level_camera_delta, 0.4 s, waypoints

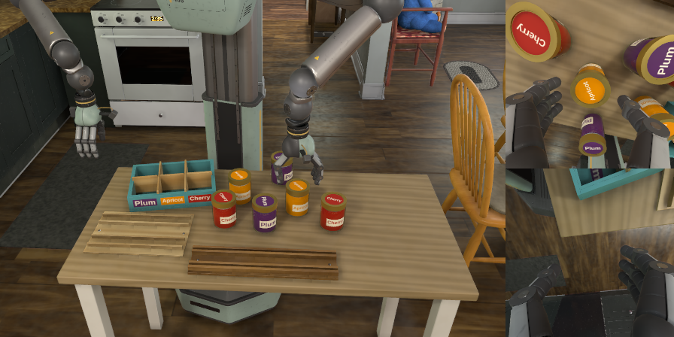R -524 765 1317, 0 100 -1, -11 -1 -99, 91, tips 0 -55 145, 23 54 146, 0 53 147, -23 54 147. L 121 778 1133, 4 100 1, -99 4 -12, 86, tips 0 53 145, 23 -51 147, 0 -51 146, -23 -51 146. Base. Camera 1703, -1 55 84, 100 2 0

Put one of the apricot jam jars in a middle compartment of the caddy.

R500500500500500500501t500500500i500500500m500500500r500500500 L500527499500500500480t500488500i500511500m500511500r500511500 B500500500
